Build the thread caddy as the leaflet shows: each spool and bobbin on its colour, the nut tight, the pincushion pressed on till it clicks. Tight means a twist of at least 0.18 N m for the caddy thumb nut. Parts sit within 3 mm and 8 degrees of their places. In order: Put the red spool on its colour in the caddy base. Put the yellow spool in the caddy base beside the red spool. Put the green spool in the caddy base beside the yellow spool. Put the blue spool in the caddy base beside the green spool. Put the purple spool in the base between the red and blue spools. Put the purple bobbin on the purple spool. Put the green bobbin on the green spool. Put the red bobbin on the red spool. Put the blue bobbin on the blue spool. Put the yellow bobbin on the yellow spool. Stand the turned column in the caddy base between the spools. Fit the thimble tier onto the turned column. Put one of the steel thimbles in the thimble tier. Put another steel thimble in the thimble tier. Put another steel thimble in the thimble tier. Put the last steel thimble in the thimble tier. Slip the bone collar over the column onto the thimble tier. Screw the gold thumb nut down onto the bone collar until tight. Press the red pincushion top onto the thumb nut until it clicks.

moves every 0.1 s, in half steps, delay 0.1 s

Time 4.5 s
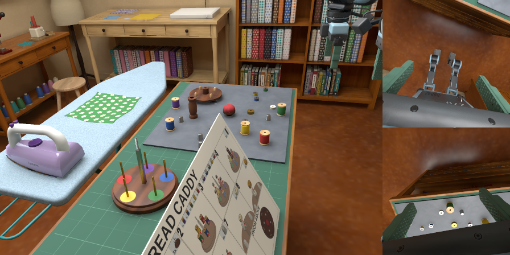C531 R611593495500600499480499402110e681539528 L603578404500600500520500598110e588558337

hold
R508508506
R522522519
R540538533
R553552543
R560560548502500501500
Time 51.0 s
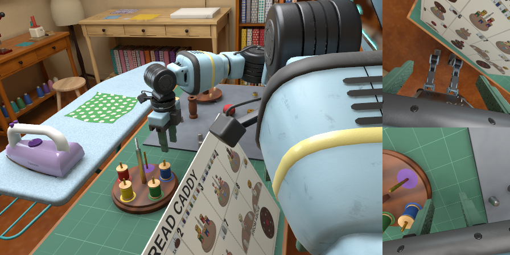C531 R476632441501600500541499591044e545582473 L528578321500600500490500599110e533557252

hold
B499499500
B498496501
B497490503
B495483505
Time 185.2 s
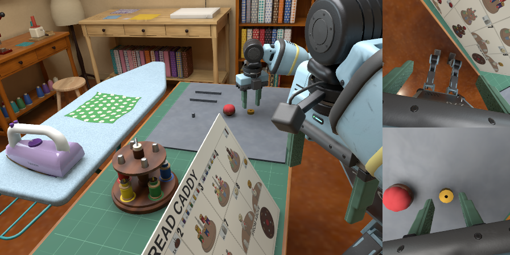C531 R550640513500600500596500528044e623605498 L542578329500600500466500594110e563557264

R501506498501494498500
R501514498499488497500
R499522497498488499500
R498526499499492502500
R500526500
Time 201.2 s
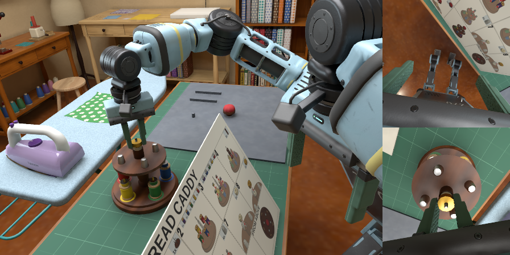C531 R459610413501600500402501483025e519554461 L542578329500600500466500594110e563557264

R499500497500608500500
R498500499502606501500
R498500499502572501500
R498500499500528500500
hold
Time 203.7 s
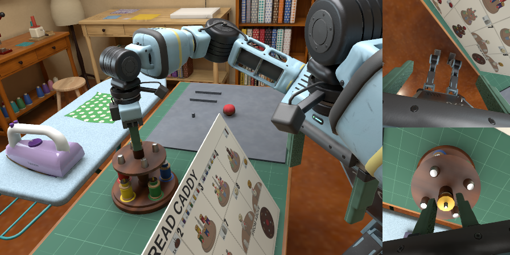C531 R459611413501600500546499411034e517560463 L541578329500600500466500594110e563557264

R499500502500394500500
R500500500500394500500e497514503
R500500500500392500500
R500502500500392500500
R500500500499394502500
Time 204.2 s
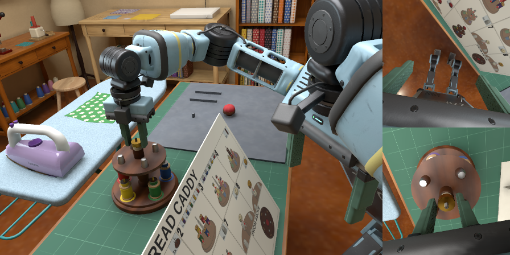C531 R459611413501600500600499491034e516563464 L541578329500600500466500594110e563558264

R500500500500394500500
R500500500500394500500e495514502
R500500500500394500500
R500500500500394500500
R500500500500394500500
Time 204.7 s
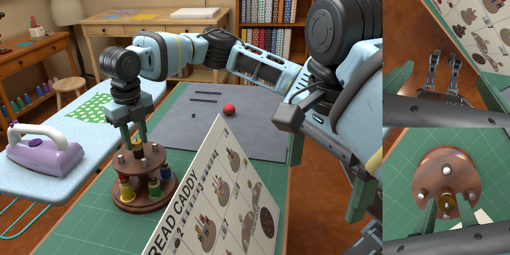C531 R459611413501600500561500579034e515565464 L541578329500600500466500594110e563557264

R500500500499394502500
R500500500499410502500
R500500500500450500500
hold
hold
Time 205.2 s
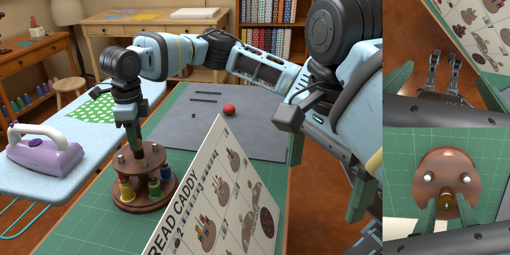C531 R459610413500600500503500600034e515566464 L542578329500600500466500594110e563557264

R500500500500500500488
hold
hold
hold
R500500500500518500495
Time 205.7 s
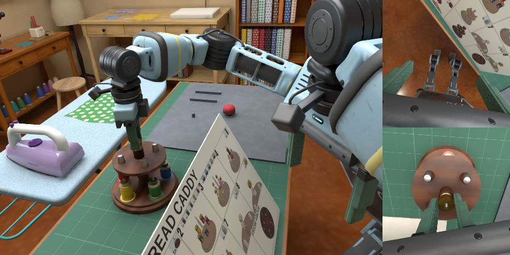C531 R459611413501600500503500600027e515566464 L542578329500600500466500594110e563557264

R500500500500560500500e498502499
R500500500500592500500
R500500500500604500500
R500500500500606500500
R501500498500608500500e501494498
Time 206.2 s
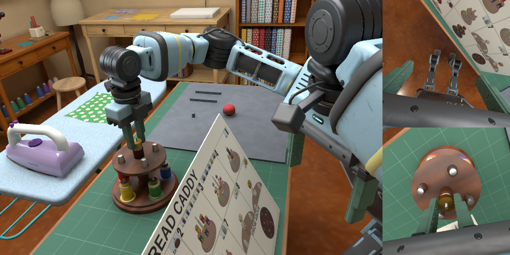C531 R459611413500600500573500568027e515565464 L542578329500600500466500594110e563557264

R501500498500608500500
R499500497500606500500
R499500497500606500500
R499500497500608500500e501496498
R499502497500608500500
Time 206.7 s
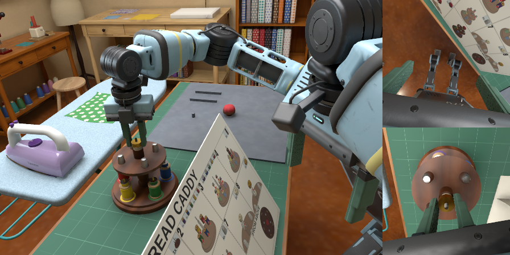C531 R459611413500600500596500474027e516563464 L542578329500600500466500594110e563557264

R498502499500606500500
R498502499500606500500
R498502499500606500500
R498502499500606500500
R496502498500608500500e502492496
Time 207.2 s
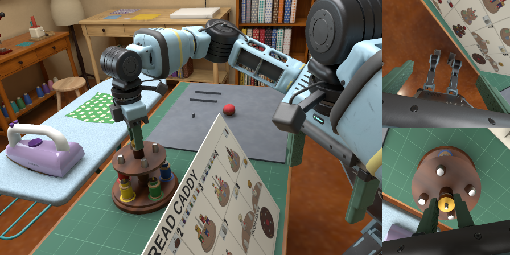C531 R459611413500600500530500405027e517560463 L542578329500600500466500594110e563557264

R496502498500608500500
R496502498500606500500
R498502499500606500500
R498502499500608500500
R497502501502608501500e503492497
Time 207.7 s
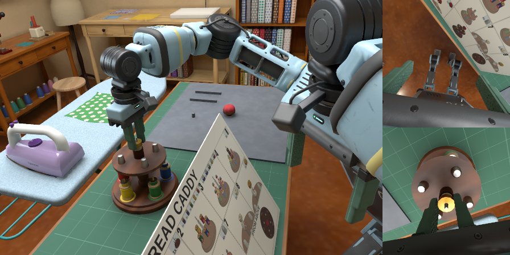C531 R459611413501600500435500424027e518556462 L542578329500600500466500594110e563557264

R497502501502606501500
R497502501500606500500
R497502501500608500500
R497502501500608500500
R498502499500608500500
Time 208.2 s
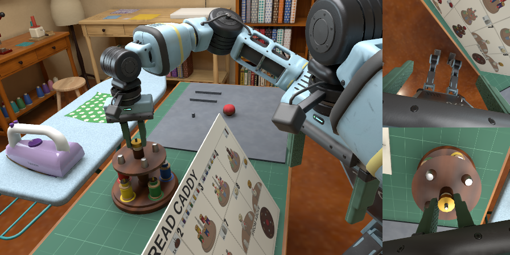C531 R459611413500600500401501515027e519553460 L542578329500600500466500594110e563557264

R500502500500590500500
R500502500500548500500
hold
hold
R500502500500500500514
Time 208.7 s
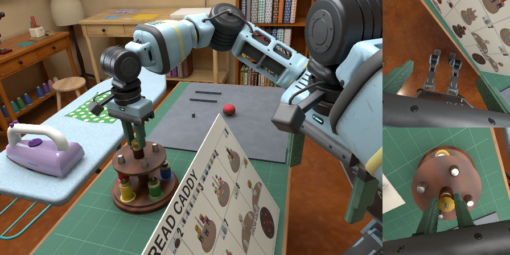C531 R459611413500600500416500554027e520550459 L542578329500600500466500594110e563557264

R500502500500500500508
R500500500500496500500
R500500500500464500500
R500500500500422500500
R499500502500398500500e493522510
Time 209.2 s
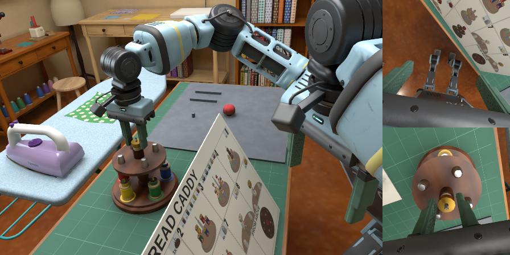C531 R459611413501600500404501528035e519552460 L542578329500600500466500594110e563557264

R500498500500394500500
R500500500500394500500
R500500500500394500500
R500500500500394500500
R500500500500394500500
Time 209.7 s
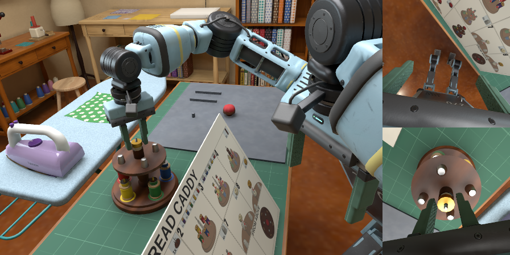C531 R459611413500600500425500434035e518556462 L542578329500600500466500594110e563557264

R500500500500394500500
R500500500500392500500e493518506
R500500500500392500500
R500502500500394500500
R500500500500394500500
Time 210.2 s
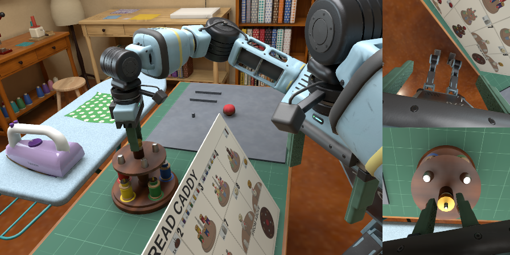C531 R459611413500600500516500401035e517560463 L541578329500600500466500594110e563557264

R500500500500394500500
R500500500500394500500
R500500500500394500500
R500500500500394500500e494518504
R500500500500394500500
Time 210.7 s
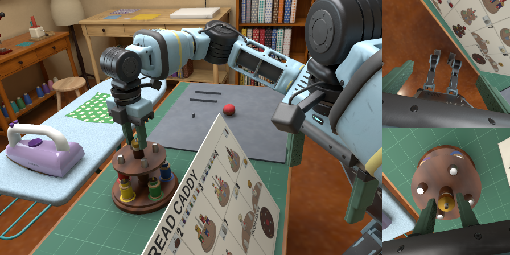C531 R459611413500600500592499461035e516563464 L542578329500600500466500594110e563557264

R499502502500392500500
R500500500500392500500
R500500500500394500500
R500500500500394500500
R500500500500394500500
